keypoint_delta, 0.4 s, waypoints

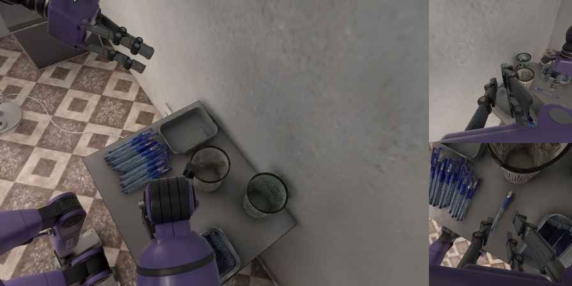R -56 650 154, -8 98 18, 76 17 -62, 36. L -121 398 417, 87 46 -17, -19 0 -98, 17. Camera 1347, 7 88 47, 100 -8 0

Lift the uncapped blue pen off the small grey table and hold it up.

R470534536527514467509495447 L499500501501500499501500499
